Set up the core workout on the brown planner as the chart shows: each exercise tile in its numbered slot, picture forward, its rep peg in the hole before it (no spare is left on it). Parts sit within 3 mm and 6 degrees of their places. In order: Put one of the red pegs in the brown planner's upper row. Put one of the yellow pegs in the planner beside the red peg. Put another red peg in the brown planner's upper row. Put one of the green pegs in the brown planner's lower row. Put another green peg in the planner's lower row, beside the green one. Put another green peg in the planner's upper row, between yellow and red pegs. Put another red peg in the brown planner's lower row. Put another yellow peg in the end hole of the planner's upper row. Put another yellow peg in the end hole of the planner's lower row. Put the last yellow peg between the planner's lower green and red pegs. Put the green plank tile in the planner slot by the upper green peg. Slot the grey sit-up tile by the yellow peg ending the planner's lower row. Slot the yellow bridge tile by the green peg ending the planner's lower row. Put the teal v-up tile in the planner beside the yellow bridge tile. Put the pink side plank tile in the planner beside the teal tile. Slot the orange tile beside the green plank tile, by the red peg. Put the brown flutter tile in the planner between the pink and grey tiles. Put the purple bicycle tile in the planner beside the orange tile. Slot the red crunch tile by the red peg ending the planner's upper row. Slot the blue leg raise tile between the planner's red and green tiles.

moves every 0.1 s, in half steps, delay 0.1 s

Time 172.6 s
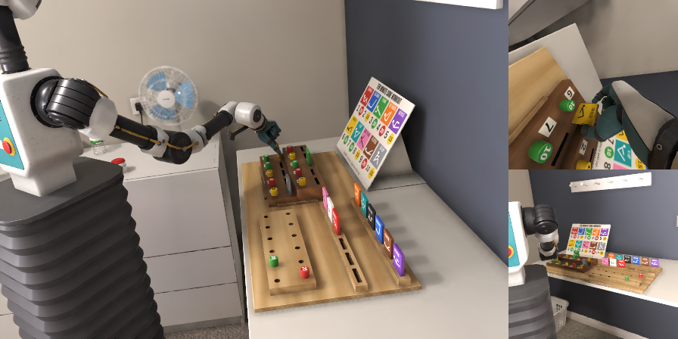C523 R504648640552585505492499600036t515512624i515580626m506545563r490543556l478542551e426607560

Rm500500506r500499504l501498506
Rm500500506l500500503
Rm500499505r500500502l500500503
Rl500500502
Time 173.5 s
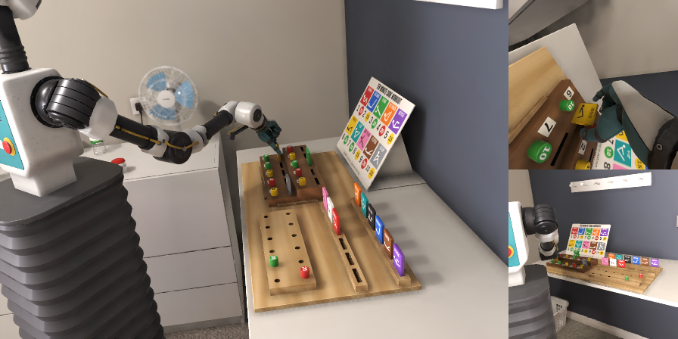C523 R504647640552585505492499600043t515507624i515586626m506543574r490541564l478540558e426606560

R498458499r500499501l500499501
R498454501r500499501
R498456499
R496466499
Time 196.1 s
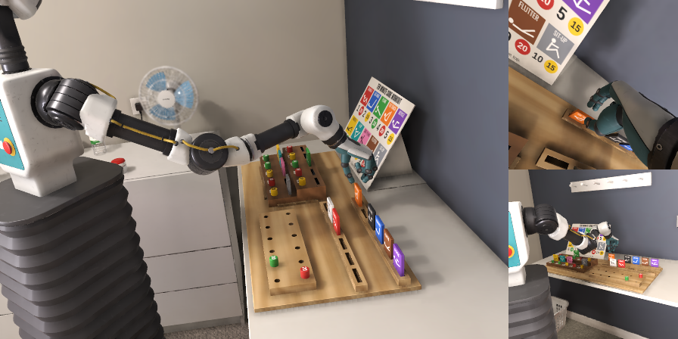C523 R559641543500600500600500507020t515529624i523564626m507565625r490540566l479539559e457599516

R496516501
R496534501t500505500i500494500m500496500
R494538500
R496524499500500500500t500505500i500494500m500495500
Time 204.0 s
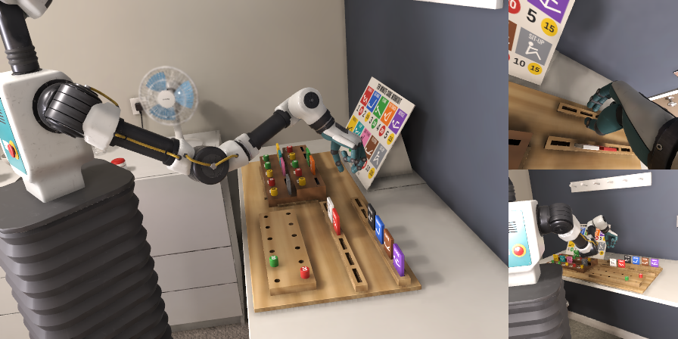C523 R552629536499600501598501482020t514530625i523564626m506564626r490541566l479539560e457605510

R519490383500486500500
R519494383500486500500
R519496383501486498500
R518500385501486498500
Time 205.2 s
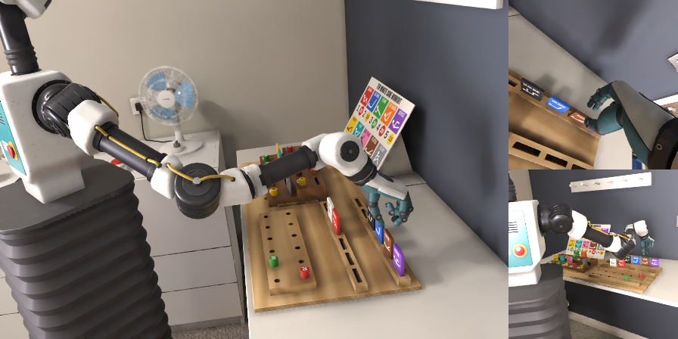C523 R563639477500600500600500506020t514530625i523564626m506565625r490541566l479539560e459598461

hold
hold
R496496501
hold
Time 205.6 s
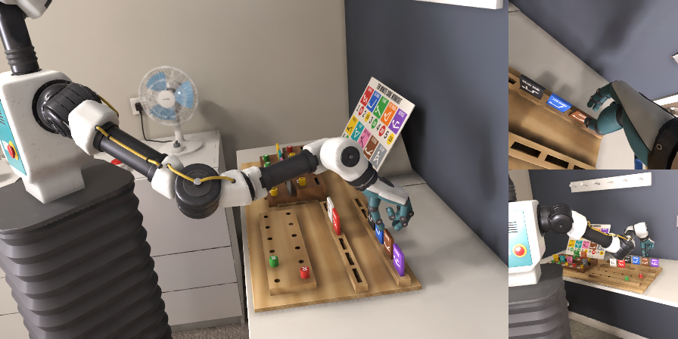C523 R563641477500600500600500506020t514530625i523564626m506565625r490541566l479539560e459598462

hold
hold
R498518501
R498536501t501507500i500494500m500495500
R497538503
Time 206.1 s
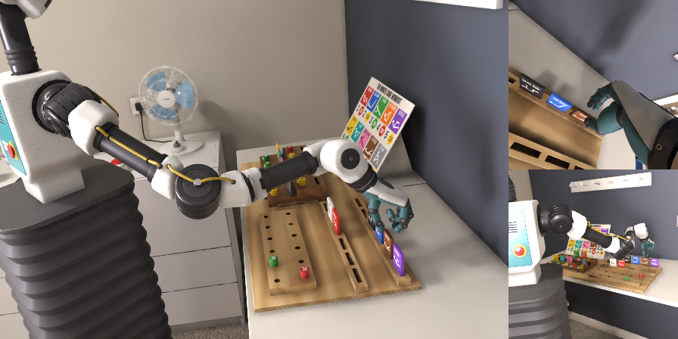C523 R563644477500600500600500506020t514530625i523564626m506565625r490541566l479539560e458599462

R498522501t500507500i500494500m500495500
R496510501t500506500i500494500m500495500
Rt500506500i500494500m500495500
Rt500501499i500499499m500495500
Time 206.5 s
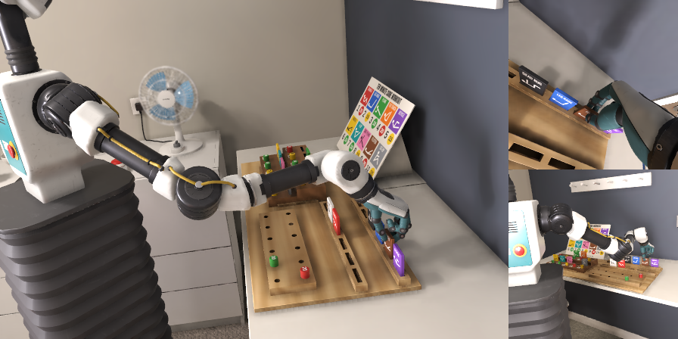C523 R563648477500600500600500506006t515537625i524557626m506558625r490541566l479539560e458601465

Rt500507498i499497499m500499499
Rt501512496i499495498m500498498r500500498l500501498
R498492501t501516495i499493498m499497498r500500497l501500497
R498474501i499492497m499494497l501500497
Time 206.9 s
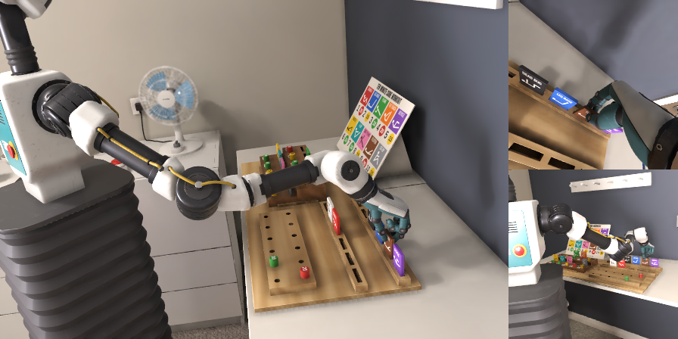C523 R563648477500600500600500506004t515538625i524557626m507558625r490541565l479539559e458601465

R496450501r500500497l501500497
R496418501r500500497
R492398508l500500498
R481396532t502514495r499500497l500500498
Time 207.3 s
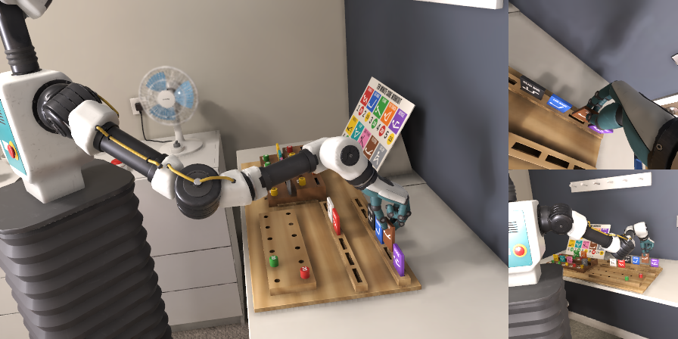C523 R563637477500600500600500506003t514539625i524556626m506558625r491541562l479539555e458598462

R464414561
R453440584r500500497l500501498
R449464598
R445482605502500499500
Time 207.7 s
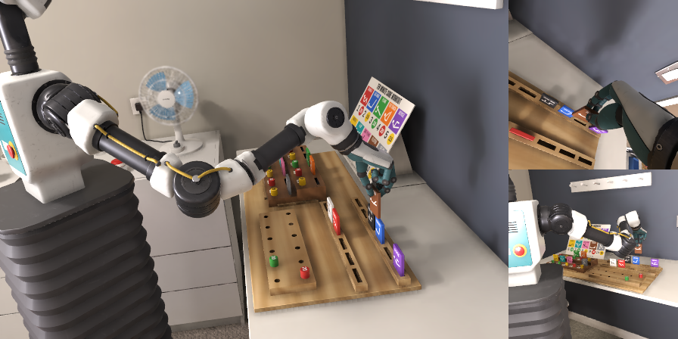C523 R556622490500600500600500506003t515539625i524556626m506558625r490540559l479540553e459596459

R445490605r500501498l500501499
R445496605
R445496607500498500500
R445496607r499501499l500501499
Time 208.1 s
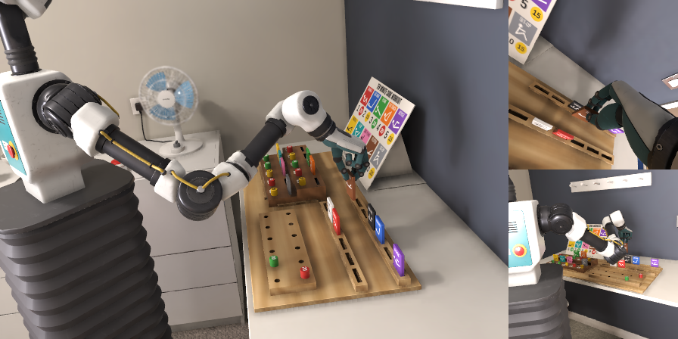C523 R546621511502600501600498506003t515539625i524556626m506558625r490541557l478541552e457605471

R445496605
R445498605
R445498605498500499500
R445496605
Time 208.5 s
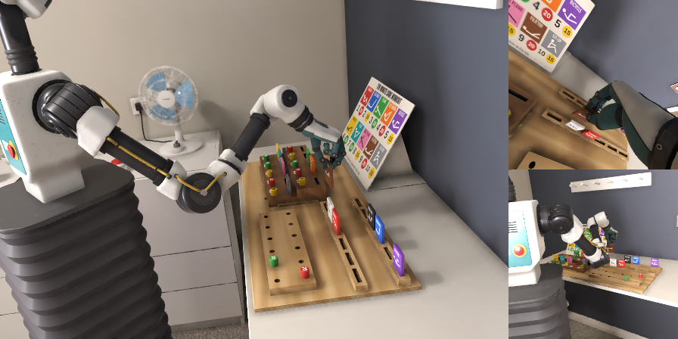C523 R535621532502600500600498507003t515539625i524556626m506558625r490542556l478542551e452614492

R443496605
R444496603501500498500
R443496605
R446498603
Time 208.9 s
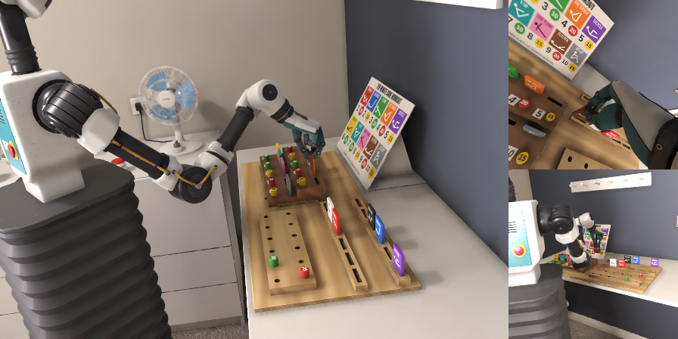C523 R525621554503600500600497507003t515539625i524556626m506558625r490542556l478542551e443617515

R446498603
R445502605t503514495r500501500
R447512599
R453540584501500498500
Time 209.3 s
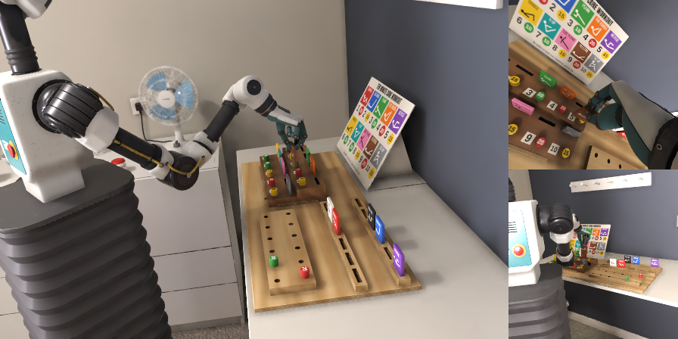C523 R514622575503600500600497507003t515539625i524556626m506558625r490542556l478542551e433615533

R463566566
R477574537
R490560514
R498544501
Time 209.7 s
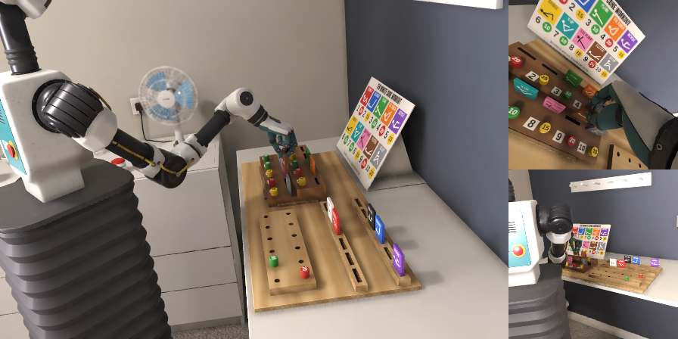C523 R509634587504600500600496507003t515539625i524556626m506558625r490543556l478542551e423615540

R498524499
R498512501
R496504501
hold
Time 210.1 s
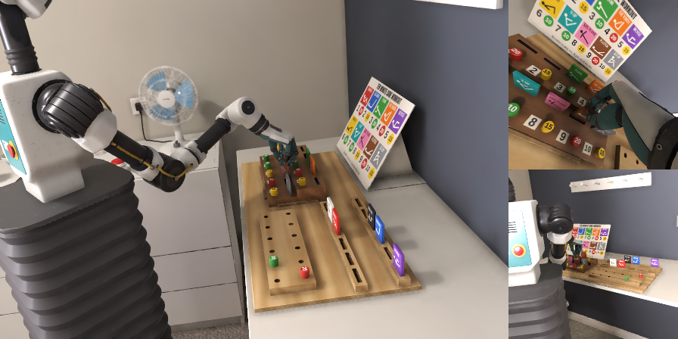C523 R509640587504600500600496507003t515539625i524556626m506558625r490543556l478542551e422617538

hold
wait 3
R501496498
hold
hold
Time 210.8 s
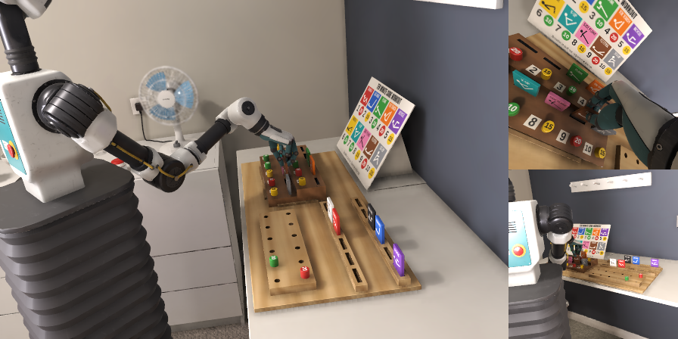C523 R509640587504600500600496507003t515539625i524556626m506558625r490543556l478542551e422617538

hold
R496498499499506502500t503513496i498492497
R496502499499512504500
R496506501
R498510501499504502500
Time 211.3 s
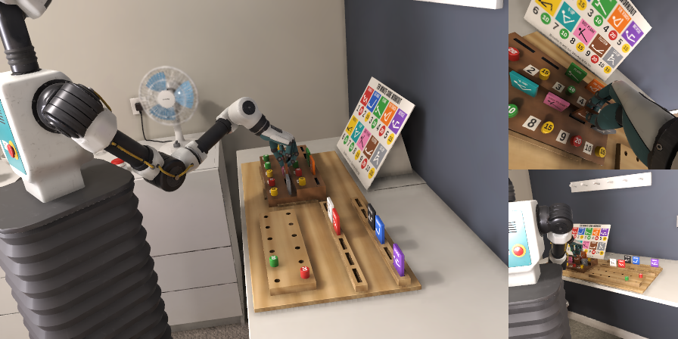C523 R509641586502600500600498503004t515538625i524556626m506558625r490543556l478542551e423616538

R498512499
R498514499
R496510499
hold
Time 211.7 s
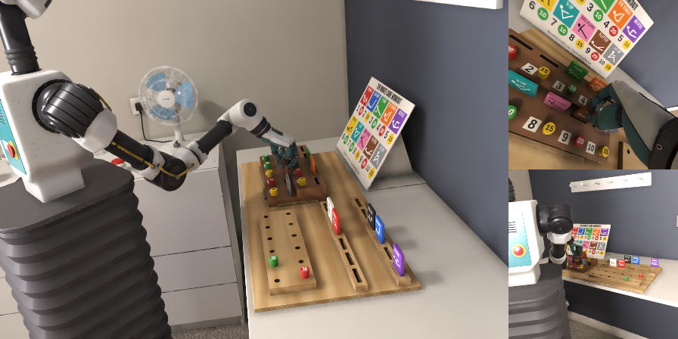C523 R509643587502600500600498501003t515538625i524556626m506557625r490543556l478542551e423616538

hold
hold
R496490499
R496476499
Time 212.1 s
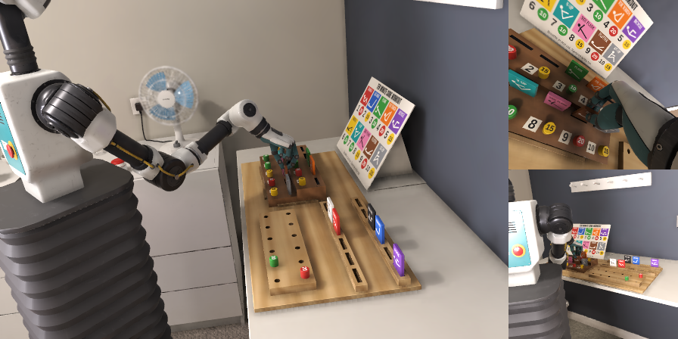C523 R509643587502600500600498501003t515538625i524556626m506557625r490543556l478542551e423616538

R498474499
hold
R496492501
R496494501
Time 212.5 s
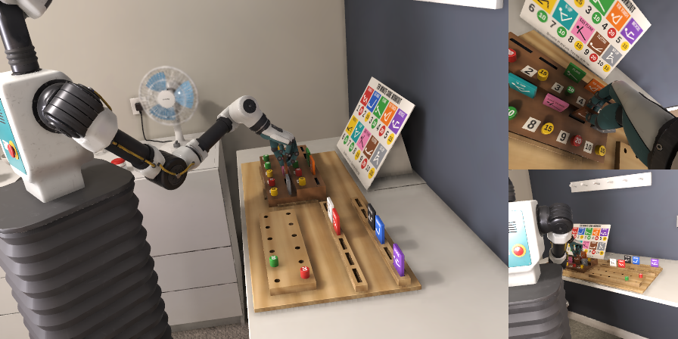C523 R509640586501600500600499501004t515538625i524556626m506557625r490543556l478542551e423616539

hold
hold
R498504501499500502500
R498512501
R498518501499500502500
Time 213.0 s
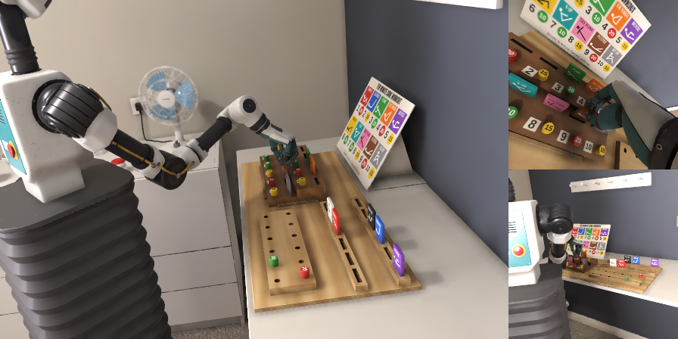C523 R509640587501600500600499501004t515538625i524556626m506557625r490543556l478542551e423616539

R496520499
hold
R496502499
hold
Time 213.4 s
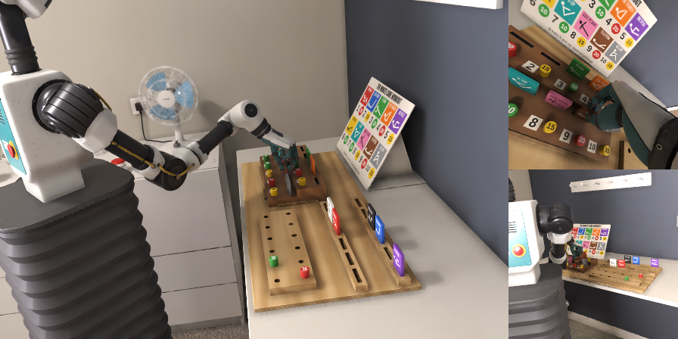C523 R509644587500600499600500501004t515538625i524556626m506557625r490543556l478542551e423616538

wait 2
R498506501
R498514501t502511496i498494498m500496498
R498514499t501504499i499498499m500499499
R498506499t500499500i500501500m500501500
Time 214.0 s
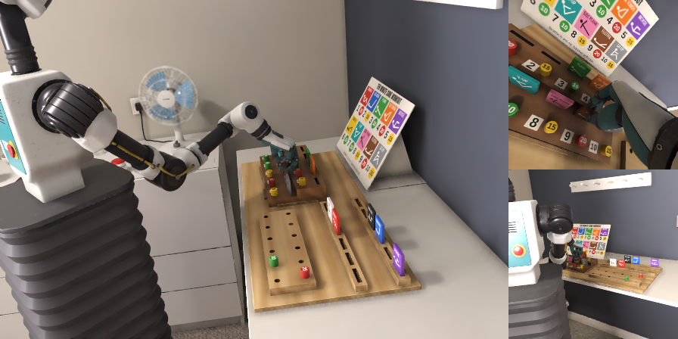C523 R509646587500600499600500501004t515538625i524556626m506557625r490543556l478542551e423616538

Rt500497500i500503500m500503500
R496494499t500495500i500505500m500505500
R496476499t500492499i500506499m500508500r500499502l501498502
R499456498t500495500i500504500m500508501r500498506l501497503
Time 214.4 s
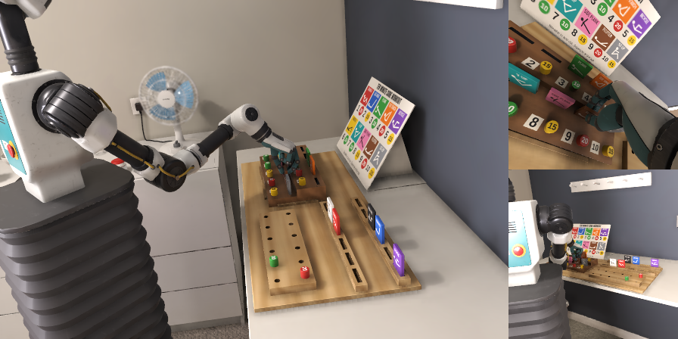C523 R509647587500600499600500501009t515535625i524559626m506559625r490543556l478542551e423617538

R507438481t500498500i500501500m500504501r500499504l500498505
R516436459t500499500i500502500m500499500r500499503l500499503
R528448429r500500502l500500502
R536466408l501500502
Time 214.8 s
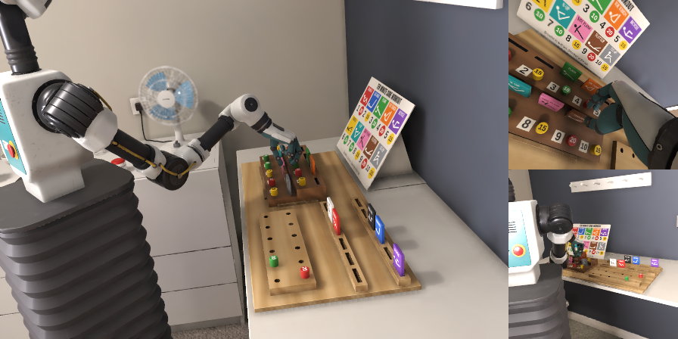C523 R510637583500600499600500501019t515530625i524563625m506566626r490541561l478539556e425616537

R541480397r500500502
R544486394500498500500r500500502l501500502
R544490396r500500502l500500502
R544492396500498500500r500500502
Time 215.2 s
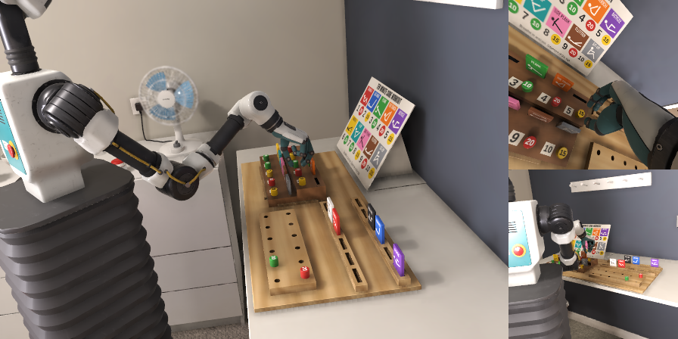C523 R519632563500600500600500502020t515530625i524565625m506565625r490541563l479539558e434620524

R542494395
R543494394r500499501
R543496394
R544496396500498500500
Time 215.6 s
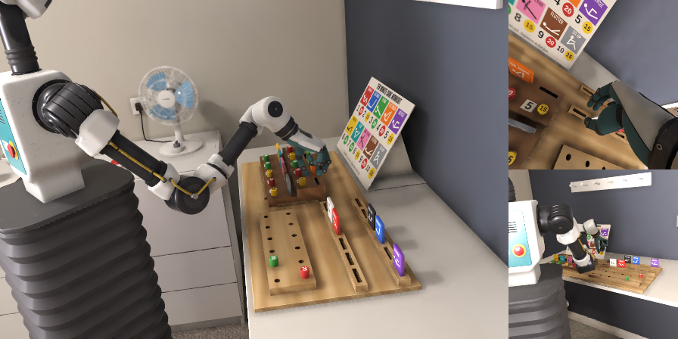C523 R528632542500600500600500503020t515530625i524565625m506565625r490541565l478539559e443621504

R544496394
R544494394
R544496396501500498500
R542496395501498498500
